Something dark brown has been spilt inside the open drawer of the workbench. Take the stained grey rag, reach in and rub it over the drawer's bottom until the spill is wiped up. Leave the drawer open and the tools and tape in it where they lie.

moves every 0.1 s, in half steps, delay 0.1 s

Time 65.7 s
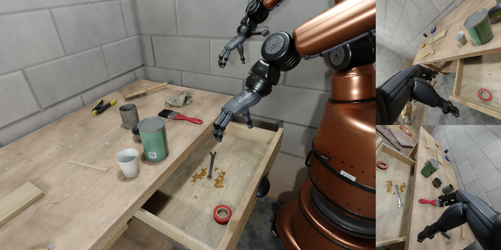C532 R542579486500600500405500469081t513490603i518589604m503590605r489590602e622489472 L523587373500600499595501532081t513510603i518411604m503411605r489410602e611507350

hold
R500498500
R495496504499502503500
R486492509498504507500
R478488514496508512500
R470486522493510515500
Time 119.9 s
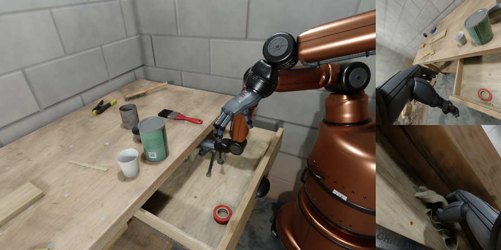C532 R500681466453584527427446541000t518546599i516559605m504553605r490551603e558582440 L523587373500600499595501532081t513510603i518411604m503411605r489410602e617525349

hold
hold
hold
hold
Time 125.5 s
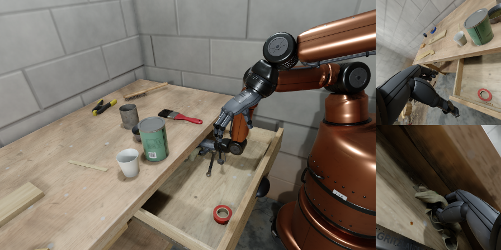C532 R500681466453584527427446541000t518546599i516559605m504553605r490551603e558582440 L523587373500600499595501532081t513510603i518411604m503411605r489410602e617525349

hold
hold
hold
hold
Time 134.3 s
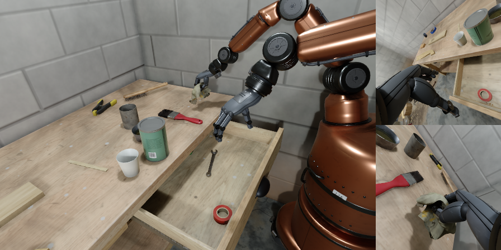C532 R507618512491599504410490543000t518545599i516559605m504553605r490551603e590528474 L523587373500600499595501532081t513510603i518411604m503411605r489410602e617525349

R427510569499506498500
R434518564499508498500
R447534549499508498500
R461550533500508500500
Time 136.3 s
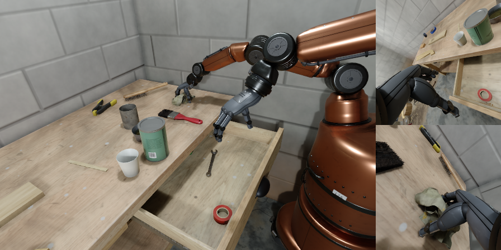C532 R484639533496600503416495554081t513492604i518588604m504586606r490585604e567566479 L523587373500600499595501532081t513510603i518411604m503411605r489410602e617525349

hold
hold
hold
hold
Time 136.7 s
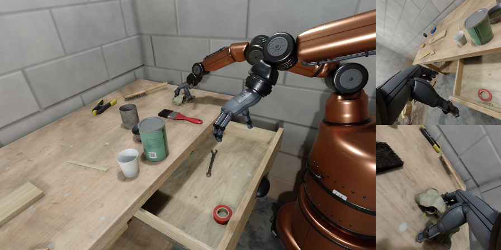C532 R484639533496600503416495554081t513489603i518590604m504589605r489590602e567566479 L523587373500600499595501532081t513510603i518411604m503411605r489410602e617525349

hold
hold
hold
hold
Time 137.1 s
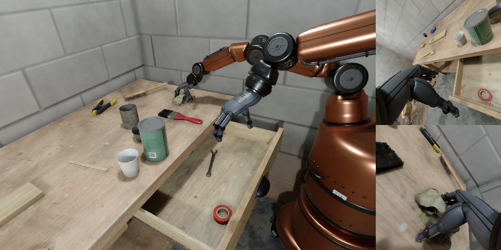C532 R484639533496600503416495554081t513489603i518589604m504589605r489590602e567566479 L523587373500600499595501532081t513510603i518411604m503411605r489410602e617525349

hold
hold
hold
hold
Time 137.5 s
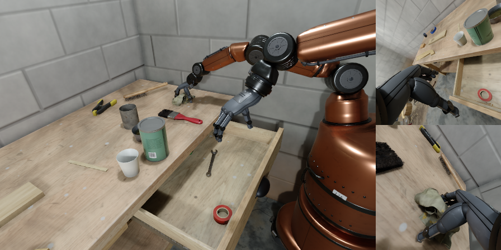C532 R484639533496600503416495554081t513489603i518589604m504589605r489590602e567566479 L523587373500600499595501532081t513510603i518411604m503411605r489410602e617525349

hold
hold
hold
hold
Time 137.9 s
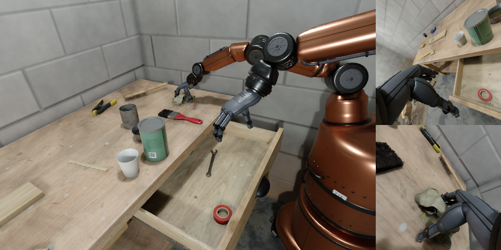C532 R484639533496600503416495554081t513489603i518589604m504589605r489590602e567566479 L523587373500600499595501532081t513510603i518411604m503411605r489410602e617525349

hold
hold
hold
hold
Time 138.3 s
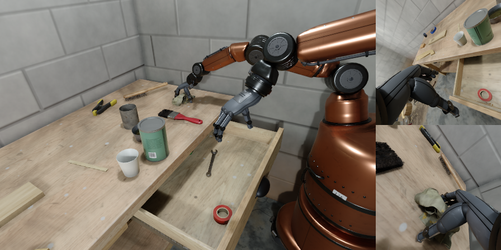C532 R484639533496600503416495554081t513489603i518589604m504589605r489590602e567566479 L523587373500600499595501532081t513510603i518411604m503411605r489410602e617525349

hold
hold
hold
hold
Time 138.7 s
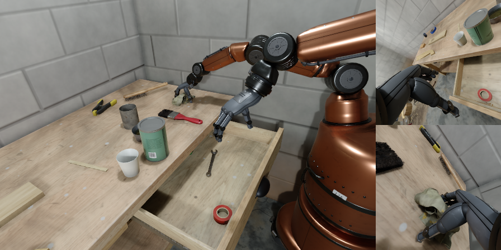C532 R484639533496600503416495554081t513489603i518589604m504589605r489590602e567566479 L523587373500600499595501532081t513510603i518411604m503411605r489410602e617525349

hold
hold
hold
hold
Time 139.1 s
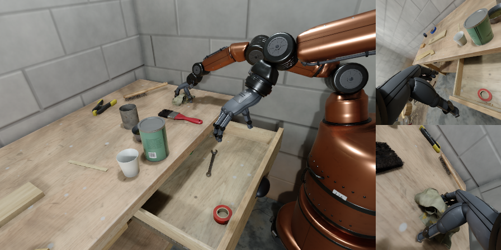C532 R484639533496600503416495554081t513489603i518589604m504589605r489590602e567566479 L523587373500600499595501532081t513510603i518411604m503411605r489410602e617525349

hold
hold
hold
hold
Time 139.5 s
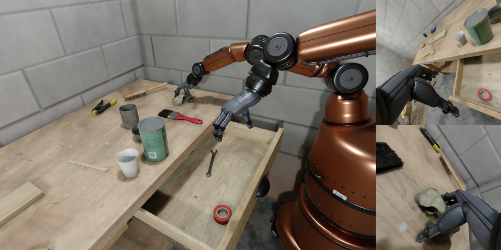C532 R484639533496600503416495554081t513489603i518589604m504589605r489590602e567566479 L523587373500600499595501532081t513510603i518411604m503411605r489410602e617525349

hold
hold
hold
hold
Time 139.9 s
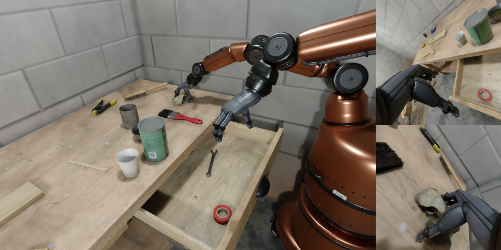C532 R484639533496600503416495554081t513489603i518589604m504589605r489590602e567566479 L523587373500600499595501532081t513510603i518411604m503411605r489410602e617525349

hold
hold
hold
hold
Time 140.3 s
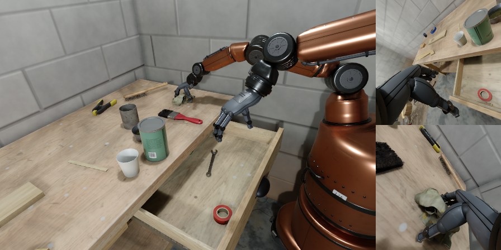C532 R484639533496600503416495554081t513489603i518589604m504589605r489590602e567566479 L523587373500600499595501532081t513510603i518411604m503411605r489410602e617525349

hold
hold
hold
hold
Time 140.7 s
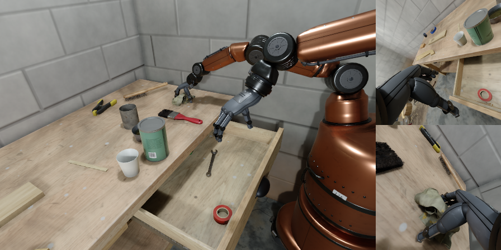C532 R484639533496600503416495554081t513489603i518589604m504589605r489590602e567566479 L523587373500600499595501532081t513510603i518411604m503411605r489410602e617525349

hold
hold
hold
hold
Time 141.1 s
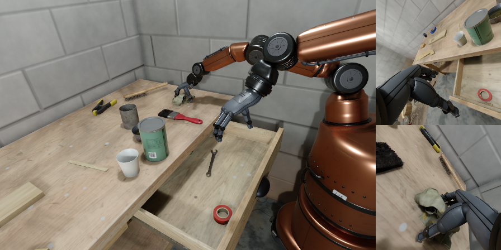C532 R484639533496600503416495554081t513489603i518589604m504589605r489590602e567566479 L523587373500600499595501532081t513510603i518411604m503411605r489410602e617525349

R503498501
R502490499
R502480499
R504472499
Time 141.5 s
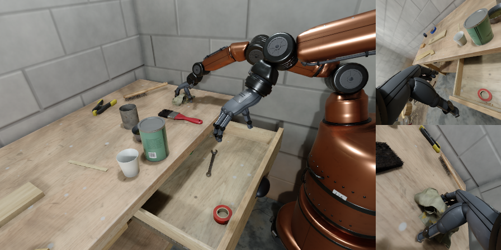C532 R484638533496600503416495554081t513489603i518589604m504589605r489590602e567565479 L523587373500600499595501532081t513510603i518411604m503411605r489410602e617525349

R506466498
R512444491
R521422486
R536412476
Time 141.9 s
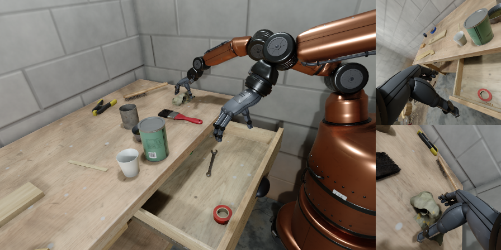C532 R485630532496600503416495554081t513489603i518589604m504589605r489590602e569558478 L523587373500600499595500532081t513510603i518411604m503411605r489410602e617525349

R552418466
R562430461
R567444457
R557458463
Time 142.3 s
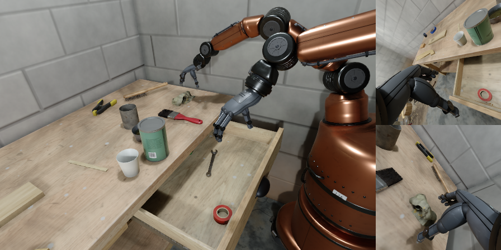C532 R496613525495600503416494554081t513489603i518589604m504589605r489590602e578538472 L523587373500600499595500532081t513510603i518411604m503411605r489410602e617525349

R542470474
R523484487
hold
hold
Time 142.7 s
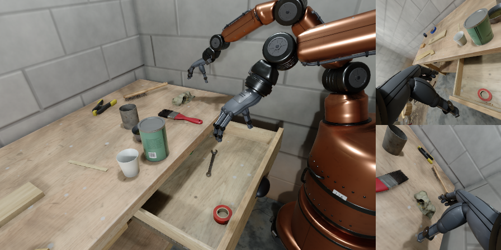C532 R505606519495600503416494554081t513489603i518589604m504589605r489590602e587528468 L523587373500600499595501532081t513510603i518411604m503411605r489410602e617525349

hold
hold
hold
hold
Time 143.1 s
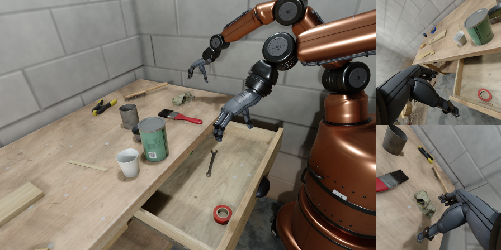C532 R505606519496600503416495554081t513489603i518589604m504589605r489590602e587528468 L523587373500600499595501532081t513510603i518411604m503411605r489410602e617525349

hold
hold
hold
hold
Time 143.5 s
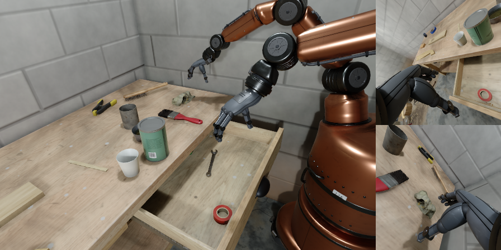C532 R505606519496600503416495554081t513489603i518589604m504589605r489590602e587528468 L523587373500600499595501532081t513510603i518411604m503411605r489410602e617525349

hold
hold
hold
hold
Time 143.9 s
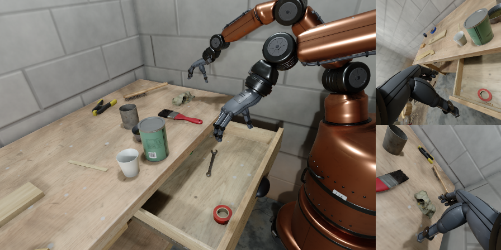C532 R505606519496600503416495554081t513489603i518589604m504589605r489590602e587528468 L523587373500600499595501532081t513510603i518411604m503411605r489410602e617525349

hold
hold
hold
hold
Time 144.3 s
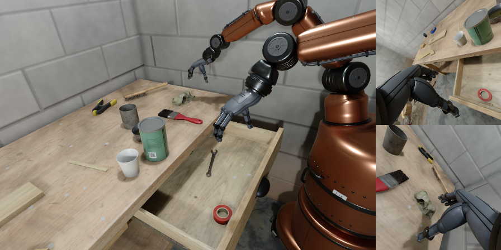C532 R505606519496600503416495554081t513489603i518589604m504589605r489590602e587528468 L523587373500600499595501532081t513510603i518411604m503411605r489410602e617525349

done
